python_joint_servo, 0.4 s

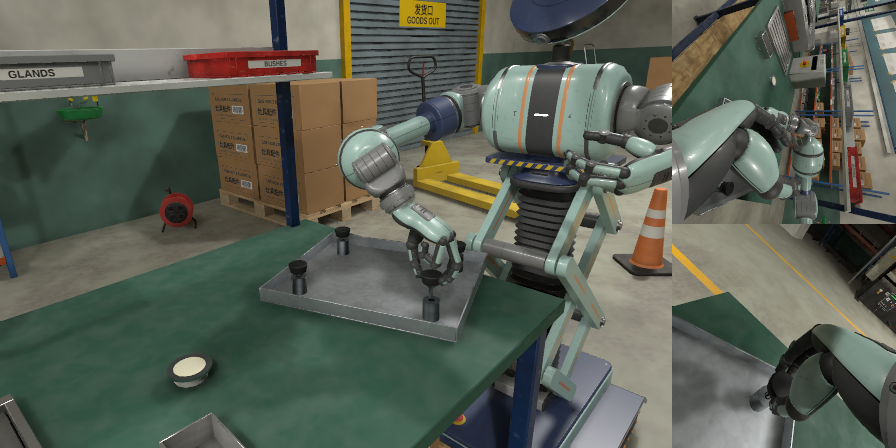R joints 77 15 -73 66 104 -75 -58, 582 22 91, 0 1 -100, -23 97 0, 30, tips 14 24 124, 24 68 125, 7 70 125, -10 43 56. L joints -20 80 20 134 141 -23 66, 419 193 311, 0 -97 26, -85 14 51, 43, tips 15 -18 124, 24 -76 126, 6 -76 126, -10 -40 66. Torso joints 259. Camera 1222 445 459, -65 -68 -33, -71 70 -4
right.servo_j([1.352, 0.263, -1.276, 1.147, 1.809, -1.316, -1.010])
right.gripper.move(0.030)
right.move_thumb(0.014, 0.024, 0.124)
right.move_index(0.024, 0.068, 0.125)
right.move_middle(0.007, 0.070, 0.125)
right.move_ring(-0.010, 0.043, 0.056)
left.servo_j([-0.341, 1.390, 0.353, 2.335, 2.465, -0.403, 1.158])
left.gripper.move(0.043)
left.move_thumb(0.015, -0.018, 0.124)
left.move_index(0.024, -0.076, 0.126)
left.move_middle(0.006, -0.076, 0.126)
left.move_ring(-0.010, -0.040, 0.066)
torso.move(0.259)

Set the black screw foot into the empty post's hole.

right.servo_j([1.344, 0.249, -1.278, 1.125, 1.803, -1.310, -1.022])
right.gripper.move(0.015)
right.move_thumb(0.015, 0.044, 0.118)
right.move_index(0.022, 0.057, 0.122)
right.move_middle(0.007, 0.059, 0.122)
left.move_thumb(0.015, -0.017, 0.124)
left.move_middle(0.006, -0.077, 0.126)
